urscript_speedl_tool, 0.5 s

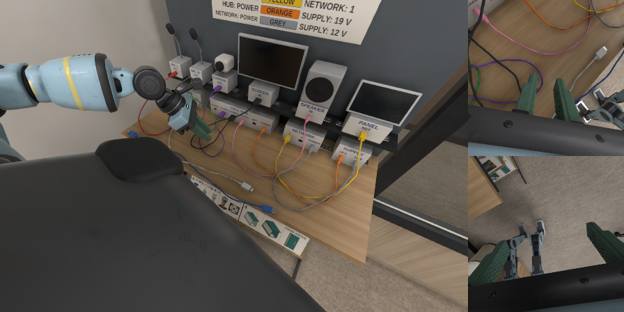R 417 205 -46, 0 100 0, 71 0 -70, 110. L -83 403 428, 58 82 2, 4 -1 -100, 24. Base. Head 44 50. Camera 512, 0 77 64, 100 0 0

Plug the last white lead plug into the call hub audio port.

speedl(in_tool([0.000, 0.000, 0.000, 0.00, 0.00, 0.00]), a=5) # right
rq_move(0) # right
speedl(in_tool([0.074, 0.140, 0.115, -0.40, 0.01, 0.56]), a=5) # left
rq_move(199) # left
set_base([0.000, 0.000, 0.000])
set_head([0.00, 0.00])
